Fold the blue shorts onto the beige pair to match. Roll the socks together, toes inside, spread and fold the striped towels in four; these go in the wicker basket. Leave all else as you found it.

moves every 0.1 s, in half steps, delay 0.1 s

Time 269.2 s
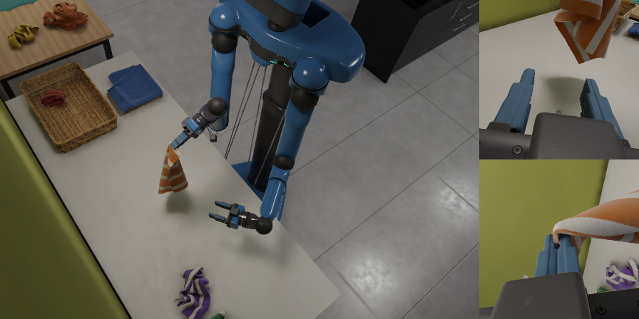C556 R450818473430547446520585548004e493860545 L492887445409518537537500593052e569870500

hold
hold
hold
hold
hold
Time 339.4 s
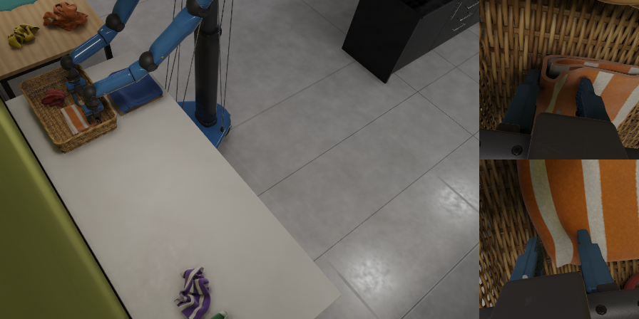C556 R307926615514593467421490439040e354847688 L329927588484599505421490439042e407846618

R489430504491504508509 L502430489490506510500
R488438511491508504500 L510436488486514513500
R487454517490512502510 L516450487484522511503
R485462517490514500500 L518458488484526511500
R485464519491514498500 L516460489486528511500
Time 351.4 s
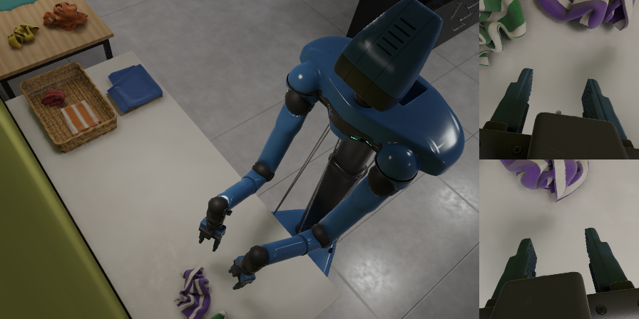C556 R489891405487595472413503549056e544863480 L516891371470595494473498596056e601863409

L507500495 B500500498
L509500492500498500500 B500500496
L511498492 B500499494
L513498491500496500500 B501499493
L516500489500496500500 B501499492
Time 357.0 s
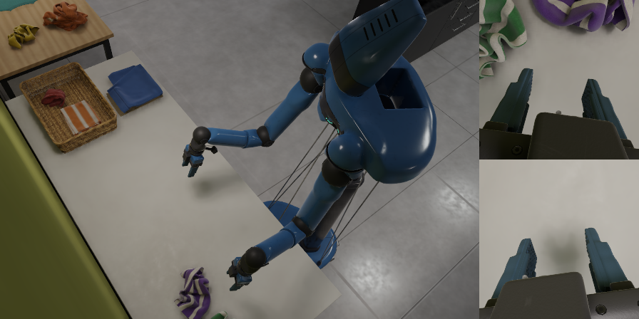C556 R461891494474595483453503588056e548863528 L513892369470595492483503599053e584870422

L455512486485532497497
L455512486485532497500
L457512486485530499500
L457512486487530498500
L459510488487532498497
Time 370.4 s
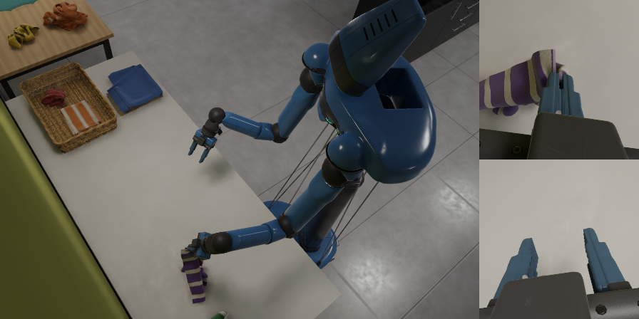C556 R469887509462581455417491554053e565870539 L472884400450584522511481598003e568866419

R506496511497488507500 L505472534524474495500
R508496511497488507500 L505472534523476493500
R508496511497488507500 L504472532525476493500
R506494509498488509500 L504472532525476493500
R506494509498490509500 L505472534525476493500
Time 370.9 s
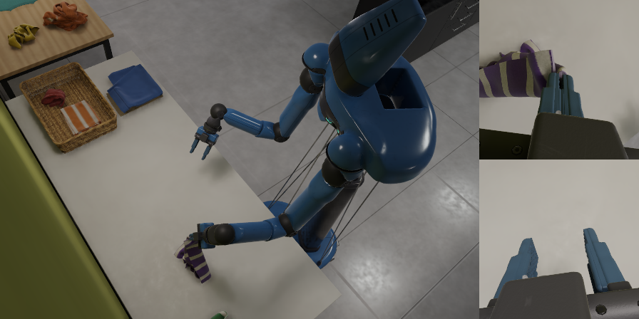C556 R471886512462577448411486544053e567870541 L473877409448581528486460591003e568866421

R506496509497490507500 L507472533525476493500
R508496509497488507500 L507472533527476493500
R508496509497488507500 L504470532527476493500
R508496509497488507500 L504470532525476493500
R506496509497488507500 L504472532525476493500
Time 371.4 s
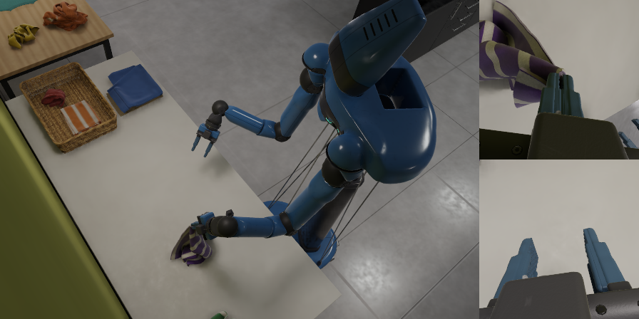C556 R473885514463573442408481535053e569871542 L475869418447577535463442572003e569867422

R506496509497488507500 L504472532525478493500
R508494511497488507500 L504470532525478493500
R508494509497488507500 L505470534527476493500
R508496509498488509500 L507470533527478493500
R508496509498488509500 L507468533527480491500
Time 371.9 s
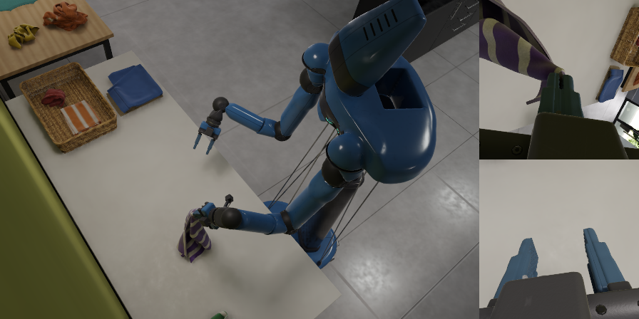C556 R475884517465569436406475525053e569871543 L476861427444572541445430546003e569867424

R507494507495488507500 L507464535527484491500
R505494507495488507500 L507462537526486489500
R505494507497488507500 L508460539528490486500
R507494507497488507500 L510456543528494484500
R509494506498486509500 L511452545528498484500
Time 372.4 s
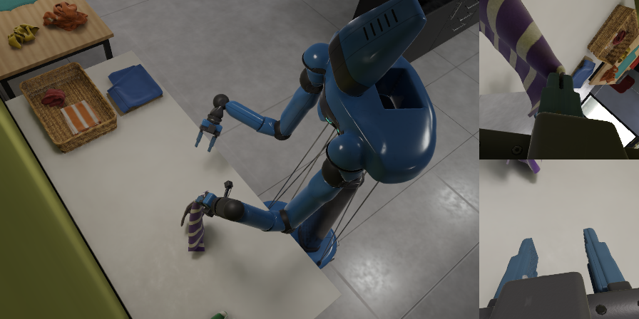C556 R477882519468564430406469514053e569871544 L478851437445567551432429520003e567866424

R509494504498486509500 L511450545529502484500
R509494504497488507500 L513448546531504482500
R507494505497488507500 L513446546531506482500
R507492505496486509500 L514444548531506482500
R509494504496486509500 L514444548531506482500
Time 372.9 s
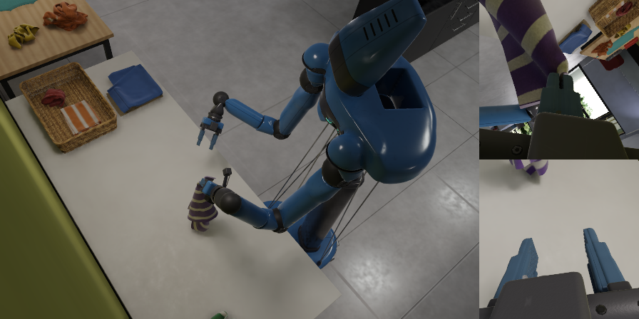C556 R479881520472560425408462503053e569870545 L482836450458558570421439503003e558863423

R509494506498486509500 L514444548529506484500
R509492504497486507500 L513442546531506484500
R509492504497488507500 L515442546531506482500
R507494505497490507500 L512452538526506485500
R505496503497492505500 L507466527518504490500
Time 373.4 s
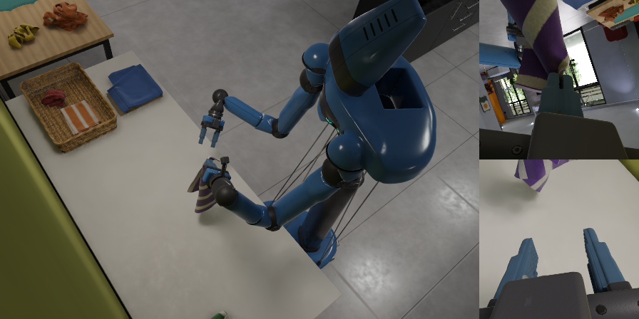C556 R481879522478555420411455493053e567870547 L485821463471542586412454492003e552859423

R502498502498496502500 L505480515511502494500
hold
hold
hold
hold
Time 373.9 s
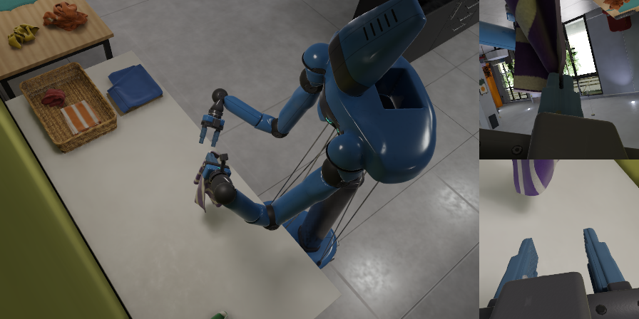C556 R482879522479554419412453491053e567870547 L486817466473537589410458491003e550858424

B501496504
B504487514
B508476526
B511465536
B514457545
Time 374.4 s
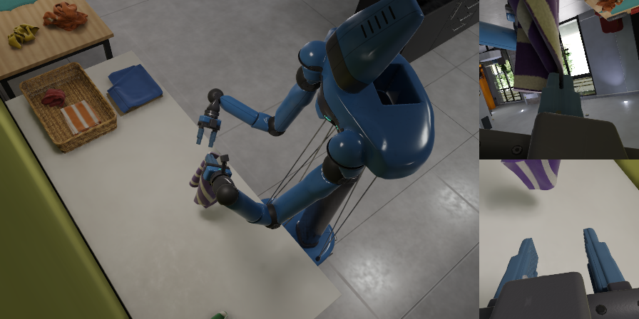C556 R477878521484555418413453486053e562870550 L485817465468537587411457485003e551858426

B517450553
B520445560
B521441564
B522440566
R500500498 B522440565
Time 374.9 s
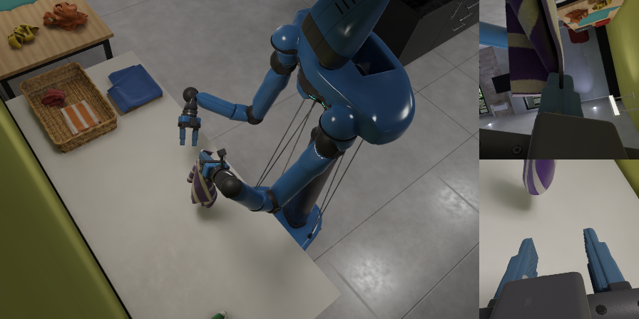C556 R458879519502554416418453467053e536870565 L478817467450537578416458466003e551858442

B521442562
B518446558
B516453551
B513461543
B510470533
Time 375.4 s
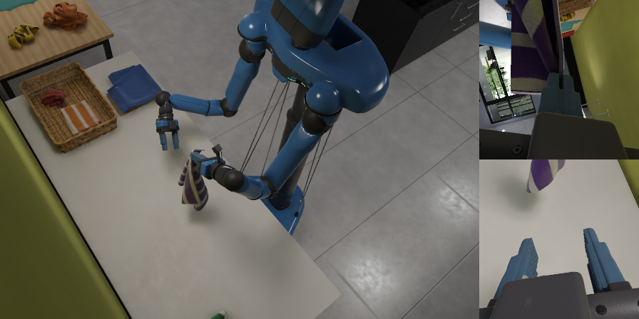C556 R440879513521554419427453450053e505870574 L470817466434538565425458449003e548858458

B507479523
B503490511
hold
hold
hold
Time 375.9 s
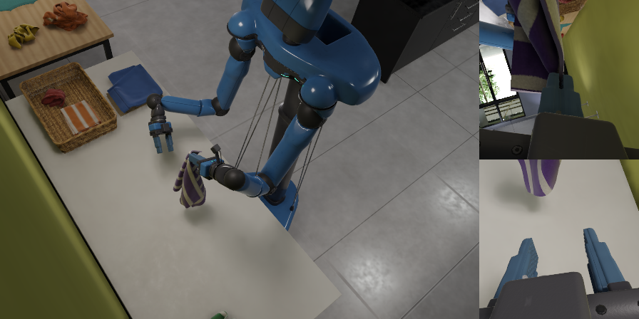C556 R436879509526554420430453446053e495870575 L469818464430537561428458445003e546858462

hold
hold
hold
hold
hold
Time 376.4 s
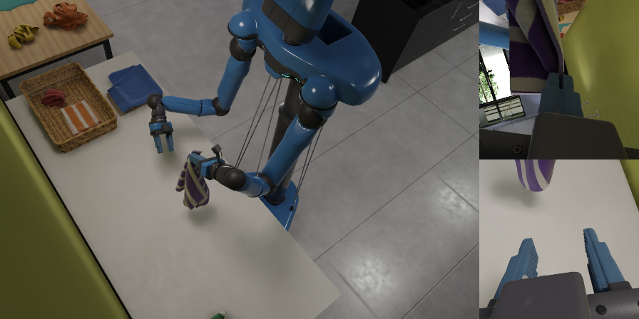C556 R436879509525554420430453446053e495870575 L469818464430537561428458445003e546858462

hold
hold
hold
hold
hold
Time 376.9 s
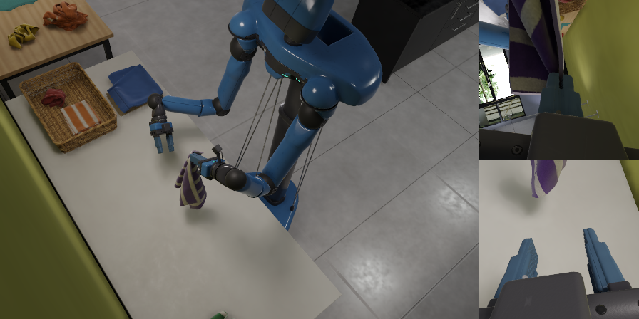C556 R436879509525554420430453446053e495870575 L470817464430537561428458445003e546858462

hold
hold
hold
hold
hold
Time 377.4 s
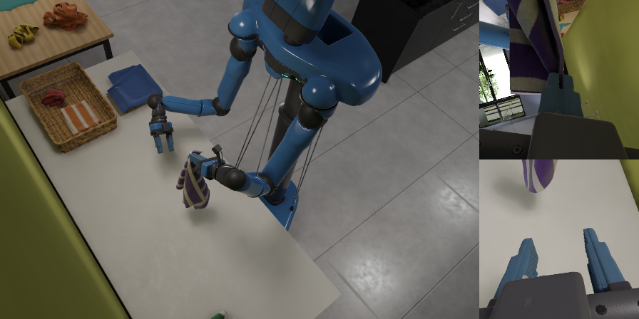C556 R436879509525554420430453446053e495870575 L470817464430537561428458445003e546858462

hold
hold
hold
hold
hold
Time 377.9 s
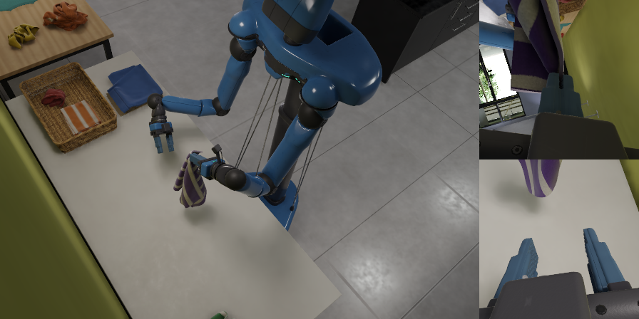C556 R436879509525554420430453446053e495870575 L470818464430537561428458445003e546858462

hold
hold
hold
hold
hold
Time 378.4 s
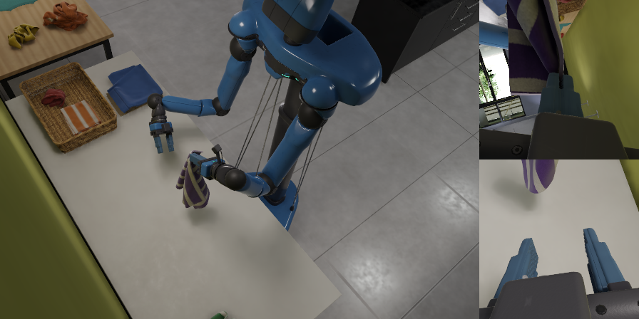C556 R436879509525554420430453446053e495870575 L470818464430537561428458445003e546858462

hold
hold
hold
hold
hold
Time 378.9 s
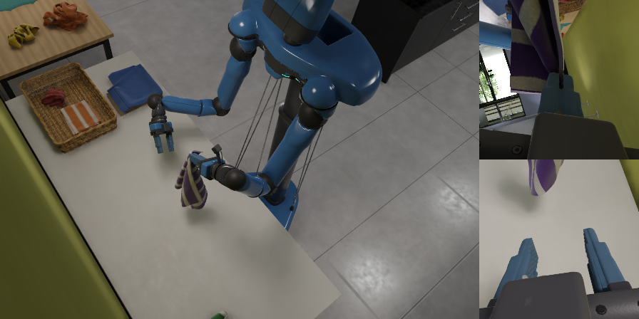C556 R436879509525554420430453446053e495870575 L470818464430537561428458445003e546858462

hold
hold
hold
hold
hold
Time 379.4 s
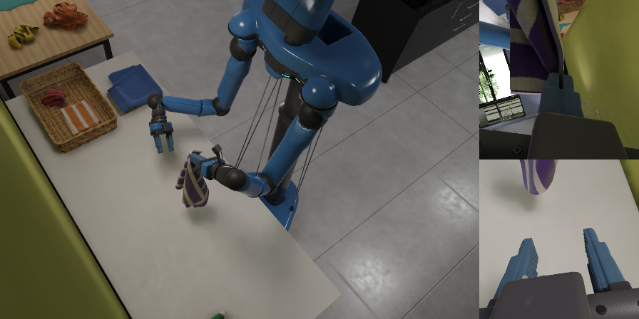C556 R436879509525554420430453446053e495870575 L470818464430537561428458445003e546858462

hold
hold
hold
hold
hold
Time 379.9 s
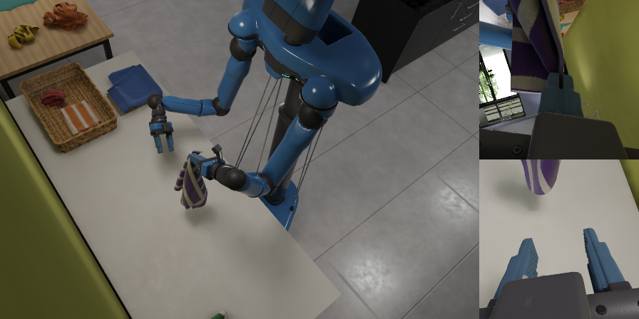C556 R436879509525554420430453446053e495870575 L470818464430537561428458445003e546858462

hold
hold
hold
hold
hold
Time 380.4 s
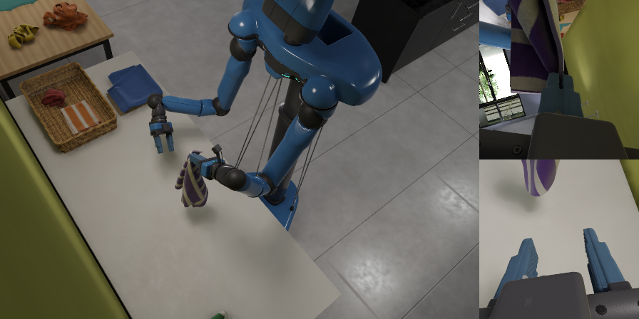C556 R436879509525554420430453446053e495870575 L470818464430537561428458445003e546858462

hold
hold
hold
hold
hold
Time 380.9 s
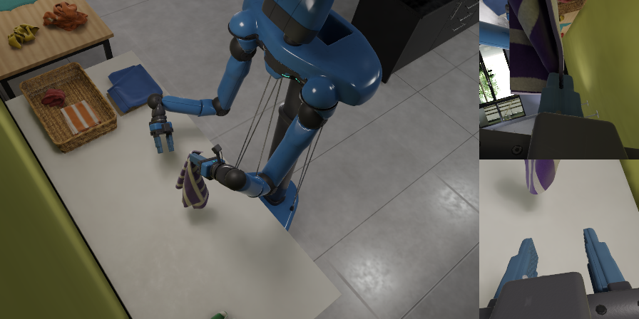C556 R436879509525554420430453446053e495870575 L470818464430537561428458445003e546858462

hold
hold
hold
hold
hold
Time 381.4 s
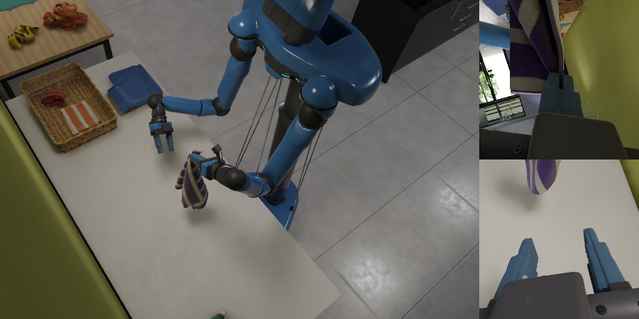C556 R436879509525554420430453446053e495870575 L470818464430537561428458445003e546858462

hold
hold
hold
hold
hold
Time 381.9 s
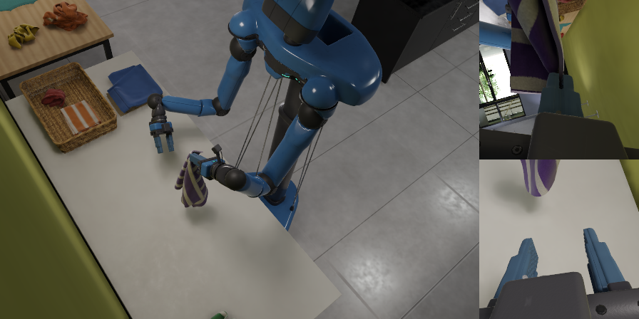C556 R436879509525554420430453446053e495870575 L470818464430537561428458445003e546858462

hold
hold
hold
hold
hold
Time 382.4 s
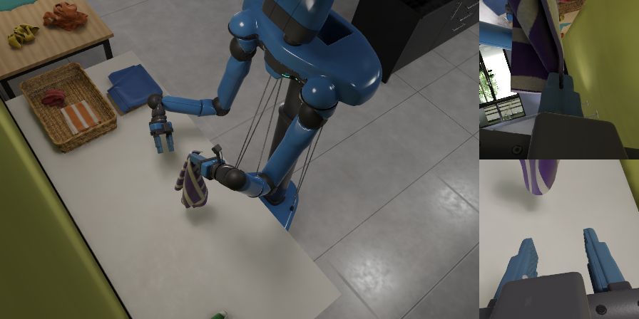C556 R436879509525554420430453446053e495870575 L470818464430537561428458445003e546858462

hold
hold
hold
hold
hold
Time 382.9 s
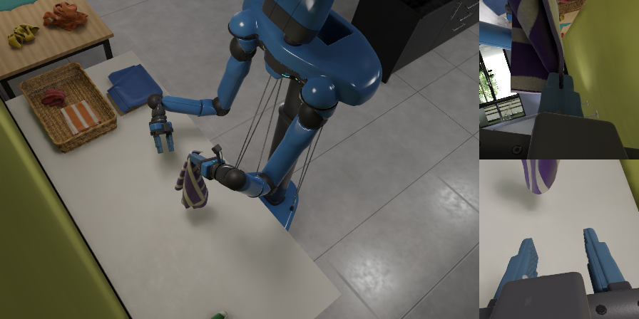C556 R436879509525554420430453446053e495870575 L470818464430537561428458445003e546858462

hold
hold
hold
hold
hold
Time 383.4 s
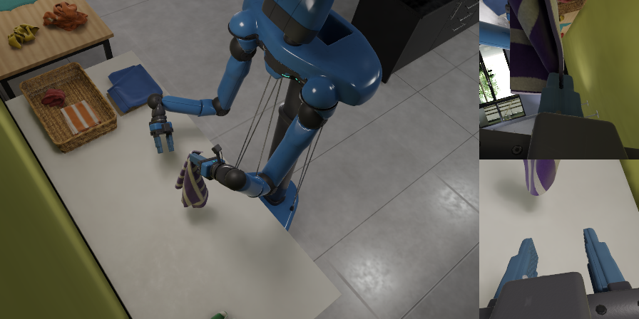C556 R436879509525554420430453446053e495870575 L470818464430537561428458445003e546858462

hold
hold
R506500497500506498500
R511500494497512494497
R515500491496518491500
R518500488495524487500
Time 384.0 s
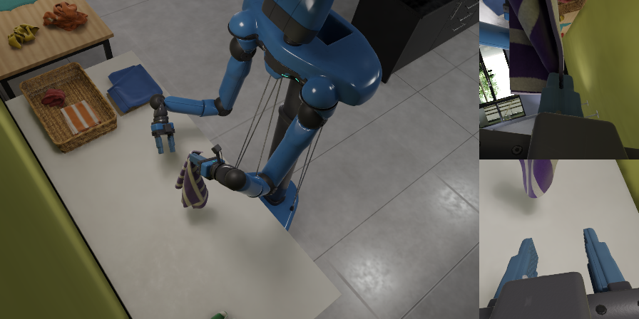C556 R438879508522553418425455451053e498870576 L470818464430537561428458445003e546858462

R520500488493528487500
R520500488494528489497
R520500486493526487500
R520500486493526487500
R520502488495528487500
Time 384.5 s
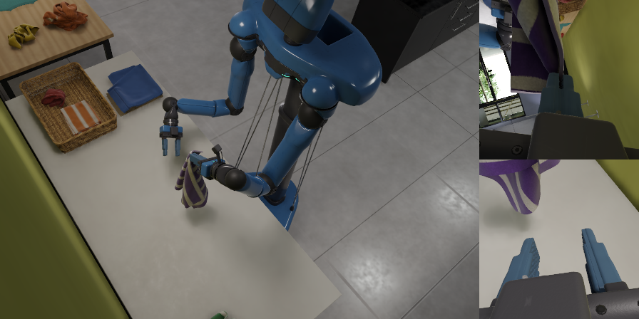C556 R443879505506546412411463475049e512872579 L470817464430537561428458445003e546858462

R522502488495528487500
R520502488493526487497
R520502490494526489500
R520502490496526489500
R518502488493526487500
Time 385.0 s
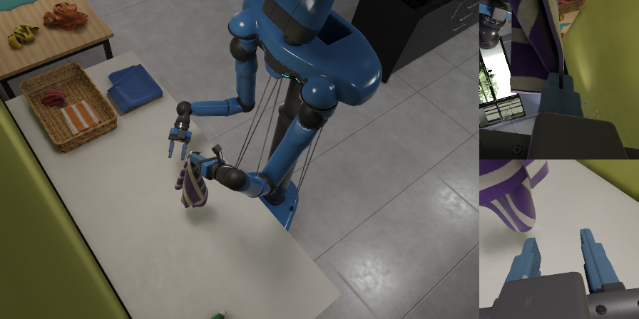C556 R449880501488542410403474501046e526871585 L470817464430537561428458445003e546858462

R518502488493528487500
R520502490495528487500
R521502492495526487500
R519502492493526487497
R518502490494526489500
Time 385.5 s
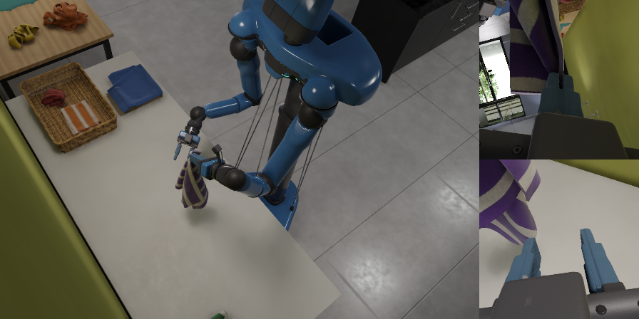C556 R454881498470541414405487527046e535869594 L470817464430537561428458445003e546858462

R520504490494526489500
R520502488492526489496
R517498484491524494500
R516496478488522500500
R513494475485520505497
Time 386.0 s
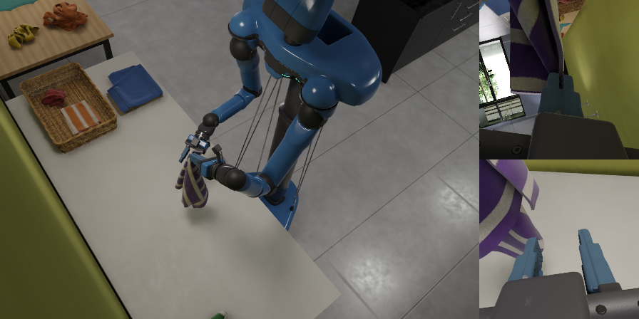C556 R459881494453537420413498550042e534867605 L470817464430537561428458445003e546858462

R511490475483516507500
R511490475483512509500
R511492473484512511500
R509492474484512511500
R510490476482512512497
